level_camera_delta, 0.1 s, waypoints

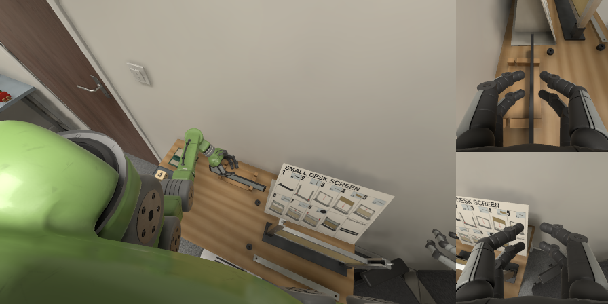R 616 556 50, 11 64 76, 99 1 -15, 25, tips 19 -21 146, 18 21 146, -18 20 147, -18 -21 146. L 21 790 389, 68 67 -29, -40 1 -92, 24, tips 18 20 147, 18 -20 147, -18 -20 146, -18 20 147. Base. Camera 1658, 0 85 53, 100 0 0

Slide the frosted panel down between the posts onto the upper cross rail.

R500500501500500500499t500501500i500499500m500500500r500500500 L496508500500500501501t500500500i500500500m500500500r500501500 B499499500
